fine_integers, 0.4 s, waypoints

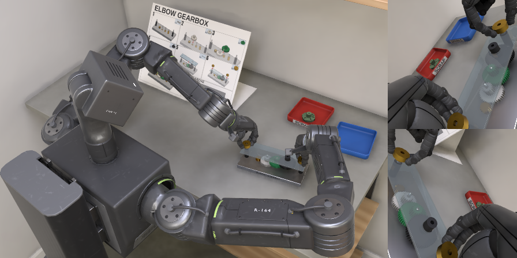R 516 -256 922, -1 -1 -100, 72 69 -2, 18, tips 12 24 104, 21 54 106, 5 55 105, -8 35 47, -18 35 43. L 472 -89 922, 0 1 -100, -96 28 0, 18, tips 13 -24 104, 20 -55 106, 5 -54 106, -8 -36 47, -18 -35 43. Base. Camera -303 -671 1909, 51 52 -69, 66 -75 -8
51596,-25639,92197,-12299,-28809,204,1806,1174,2388,10414,2081,5429,10574,502,5480,10463,-821,3540,4729,-1839,3508,4262,47182,-8923,92247,-18846,25087,63,1775,1293,-2410,10425,2020,-5467,10578,451,-5422,10568,-821,-3561,4713,-1826,-3470,4290,0,0,0

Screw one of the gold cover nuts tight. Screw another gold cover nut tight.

51624,-25479,92299,-23361,-20870,43,303,1561,4446,9717,1827,4343,10175,516,4634,10127,-827,3542,4722,-1825,3552,4271,47156,-8904,92271,-6349,30754,25,284,1262,-4316,9819,1823,-4255,10182,454,-4363,10114,-826,-3573,4685,-1775,-3393,4354,9,-6,0
